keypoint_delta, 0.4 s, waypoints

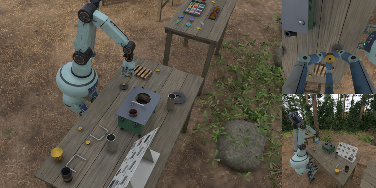R -29 1367 1527, 0 100 0, -73 0 68, 21, tips 0 -16 146, 17 10 146, -16 10 146. Base. Camera 1575, 3 71 70, 100 -5 0

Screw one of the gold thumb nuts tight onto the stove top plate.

R500500499490500511510500492t500509496i485493492m514494494 B549502499
